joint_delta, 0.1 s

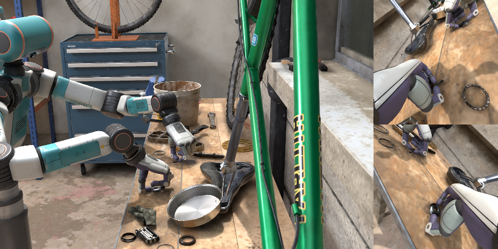R joints 62 66 -48 101 74 -58 3, 605 -321 -3, 2 1 -100, 91 42 2, 13, tips 18 26 104, 18 71 105, 6 36 87, -9 31 78, -18 32 70. L joints 79 10 -60 72 59 -68 0, 669 -89 -4, 0 0 -100, -61 79 0, 0, tips 17 -35 104, 19 -59 104, 6 -36 86, -9 -31 78, -19 -32 70. Torso joints 202. Camera 720 -1624 607, -2 96 -29, 100 1 -2

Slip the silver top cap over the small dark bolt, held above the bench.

R499500499500500499500496t500501500i500495500m499500500r500500499l500500501 Lt500497500i500505499m499499501r500500500l501499500
